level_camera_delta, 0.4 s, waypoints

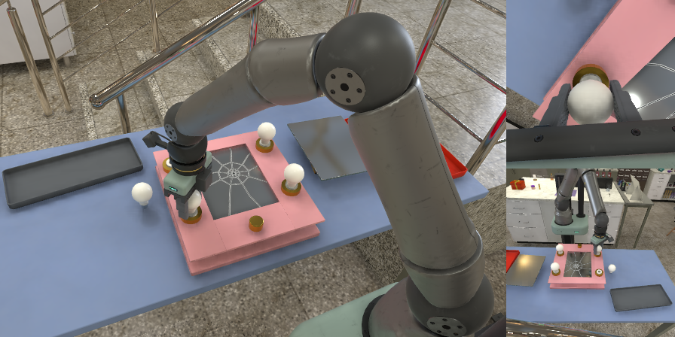R -81 662 535, 0 100 0, 40 0 92, 46. Base. Camera 1626, 6 71 70, 100 -8 0

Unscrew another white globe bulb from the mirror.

R500500500500488499496 B500500500
